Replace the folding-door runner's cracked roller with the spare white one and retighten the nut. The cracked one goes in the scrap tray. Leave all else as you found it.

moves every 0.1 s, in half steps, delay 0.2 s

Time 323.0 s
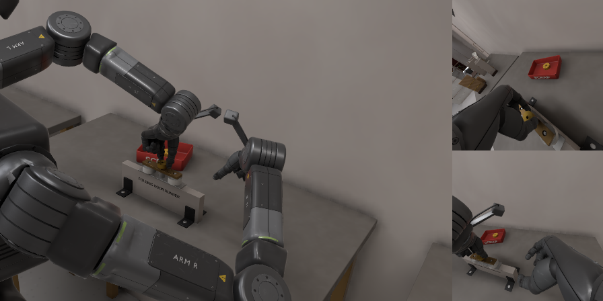C528 R515647506443574536554501584021t515522625i515572626m506544574r490540566l479539560e524637393 L477663538500600500540500408004t524466623i515438625m506456569r490460561l479461555e416584535

L488498493498590501500t493493498i501512496m500500497r500499497l500499498
L485498492499590503500t492498499i501508497m500500497l500499498
L486500493500588500500t490505502i500506498r500499498
L487500495498588501500t489509503i501504499m500499498l500499499
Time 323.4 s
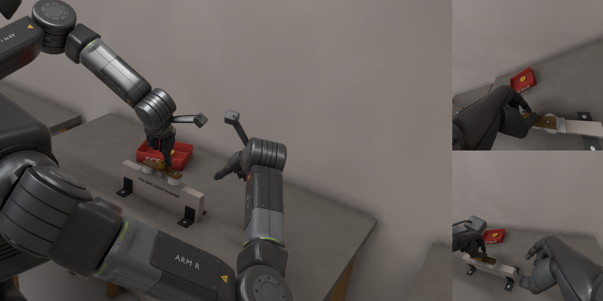C528 R515647506443574536554500584021t515522625i515572626m506544574r490540566l479539560e524637393 L478663538500600500482500402000t527458620i516441624m507456565r490459558l479460552e404581540

L485502496498588501500t488513504i500502499m500499499r500498499
L486500498498588501500t488516505i500499500m500500501r500499501l500500501
L484500499500588500500t490514506i500502500
L484502503500580500500t490515506i500500501m500501504r500501503l501501503e443514514
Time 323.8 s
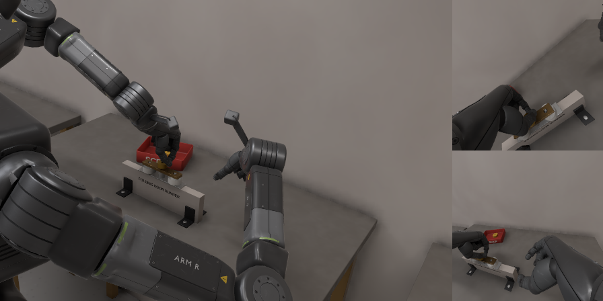C528 R515647505443574536554500584021t515522625i515572626m506544574r490540566l479539560e524637393 L478663536500600500431500427000t527454618i516441624m507455563r490458556l478459551e391580544

L486506507500562500500t489518506i499495501m500501504r500501504l501501503e460514510
L487508511498508501500t489522505i499491500m500501508r500502507l501501506
L488508512499450503500t488524505m500499505l500501505
L487510511499402503500t485527505m500499504r500501505
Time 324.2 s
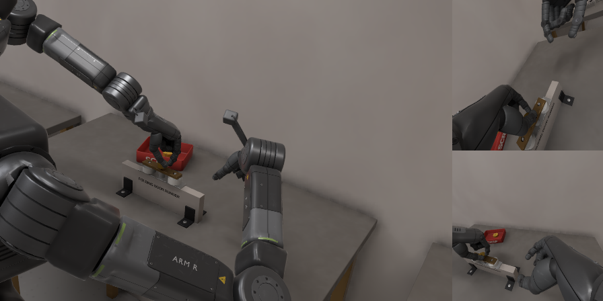C528 R514647505443574536554500584021t515522625i515572626m506544574r490540566l479539560e524637393 L477662535501600500406501467000t527455619i515437625m507457567r490459560l479460554e383581546

L490510507501380502500t484525503m500500502l500500502
L499500503502372499500t493508500m499500502e602504473
L502496499502370499500t501497500
L501496497500370500500t504493500m500500502
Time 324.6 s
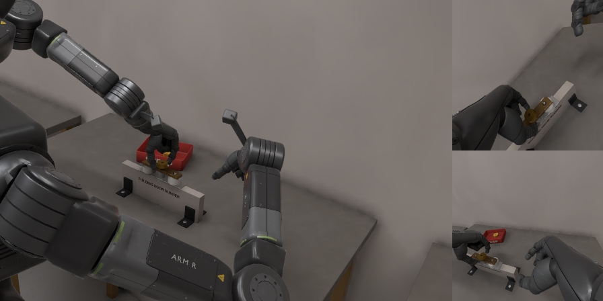C528 R514647506443574535553500585021t515522625i515572626m506544574r490540566l479539560e524637393 L476663537500600499441499419025t512483624i515430625m507456572r490460566l479461559e396584544

L498498496500370500500e600514454
L497498499501368502500t502497500
L497498499501370502500
L498496496500370500500
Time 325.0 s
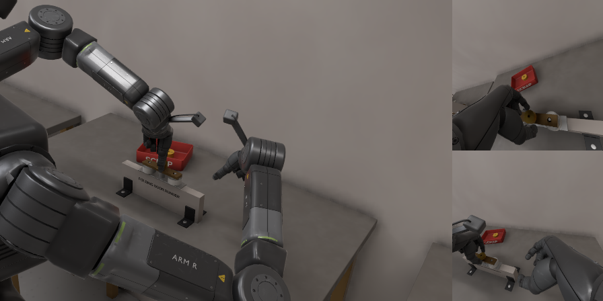C528 R515647506443574536554500584021t515522625i515572626m506544574r490540566l479539560e524638393 L476663537501600499520499402020t514478624i515430625m507456574r490460566l479461560e414586536

L496498497500374500500t500498500i500501500e555536462
L496498500500384500500t500495500i500504500
L497498499500400500500e536516469
L497500499500438500500t500495500i500504500
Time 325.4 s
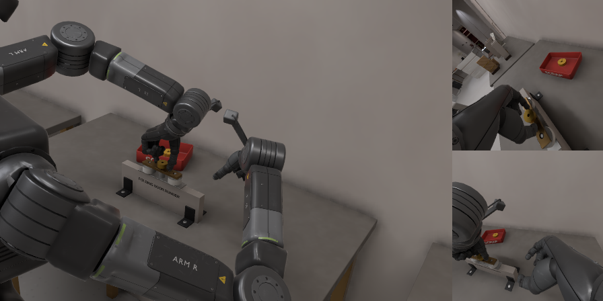C528 R515647505443574536554500584021t515522625i515572626m506544574r490540566l479539560e524637393 L476663537500600500586500450018t515476624i515430625m507456574r490460566l479461560e425593529

L498498501500474500500t500496500i500504500
Lt500495499i501506499
Lt502480493i503521493m500500497r500500498l500500498
Lt504466485i506533485r500500497
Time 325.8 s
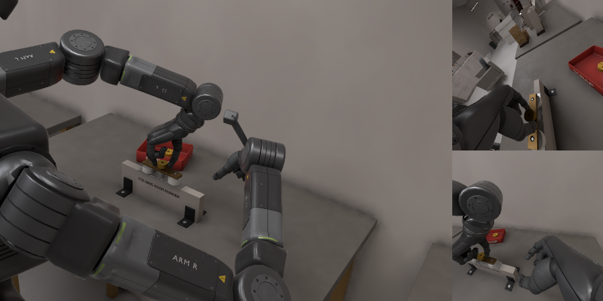C528 R514647506443574536554500584021t515522625i515572626m506544574r490540566l479539560e524637393 L476663537500600500599500485012t515471625i515433625m507456574r490460566l479461560e428594527

L497498499500510500500t504465484i506535484m500500497l501500497
L496496500500530500500i507535483m500500497r500500497
L496496502500552500500m500500497r500500497l501499498
L496496502500572500500t502468485i506534484m500500497l500500498
L497498504502584499500t500470487i506531487m500500497r500500497l500500498
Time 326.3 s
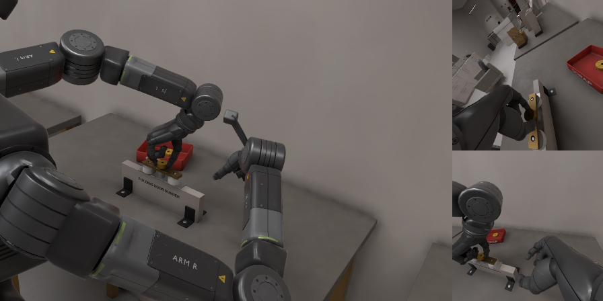C528 R515647505443574536554500584021t515522625i515572626m506544574r490540566l479539560e524637393 L476663537500600500596500473008t517469624i515435625m507456570r491460562l479461556e427593527

L497498504502590499500t498473489i505528489m500500497l500500498
L497498504500578500500t497475490i505526490m500500497r499500497l500499498e470464516
L498498505500556500500t495478492i504525491m500500497l500499498
L498498501500484500500t494478492i503524491m500500497r500499498l500499498
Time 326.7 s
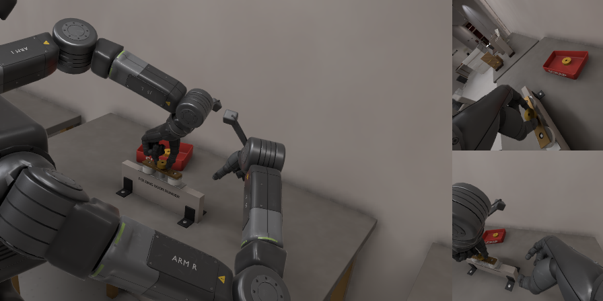C528 R514647505443574536554500584021t515522625i515572626m506544574r490540566l479539560e524637393 L476663536500600500570500428008t520469624i515434625m507456566r491460559l479460554e421587531

Lm500499498
Ll500499499
Lt500477492r499499499l500499499
hold
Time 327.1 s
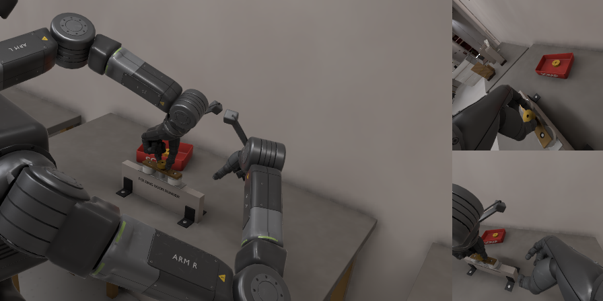C528 R515647506443574536554501584021t515522625i515572626m506544574r490540566l479539560e524637393 L477663537500600500571500429009t515469624i516435625m507456563r490459557l478459552e422587530

L493500495500502500500t500479492i503521492r499499499
L492500493500510500500t500479493i503520493r500498499
L489500492498518501500t500478492
L488500493498524501500t499475491i502524491
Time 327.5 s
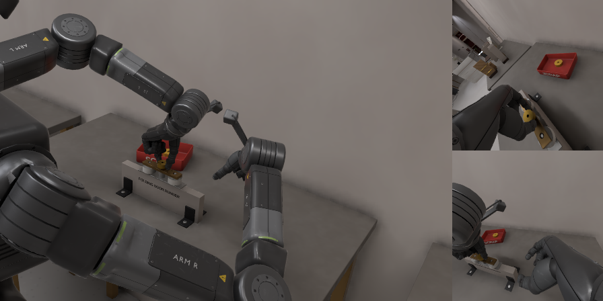C528 R515647506443574536554500584021t515522625i515572626m506544574r490540566l479539560e524637393 L477663537500600500570500429009t516470624i517435625m507455563r490458556l478458551e422586530

L488500494498524501500t498473489i502526489
L490500494498524501500t498472489i503527489
L490500494498524501500t497473489i504526489
L489500492498524501500t496475490i505525490
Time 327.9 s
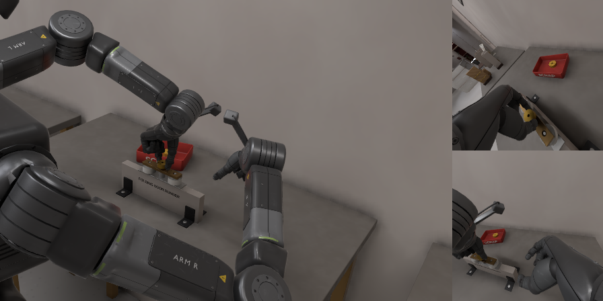C528 R515647506443574536554500584021t515522625i515572626m506544574r490540566l479539560e524637393 L476663537501600500559500419009t519469624i516436625m507455563r490457556l478458551e420585532

L489500492500524500500t495476491i505524491
L490500494501524502500
L491500495499522503500t493471487i498530486
L492500497498514501500t494467485i500533484
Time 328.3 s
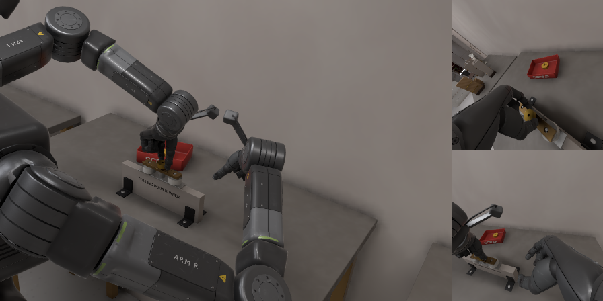C528 R515647505443574536554500584021t515522625i515572626m506544574r490540566l479539560e524637393 L476663536501600500546500411008t522468624i522436625m507455563r490457556l478458551e417583533

Lt493468485
Lt493470486i503532485
Lt492473488i504529487
L495496498500500500500t491478491i504525490
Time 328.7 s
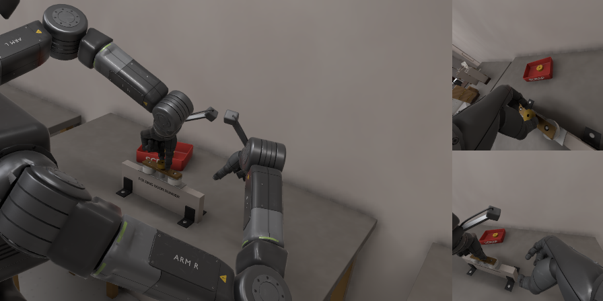C528 R515647506443574536554501584021t515522625i515572626m506544574r490540566l479539560e524637393 L477663537501600500539500408007t521467624i516436625m507455563r490457556l478458551e417583534

hold
Lt491478491
hold
hold
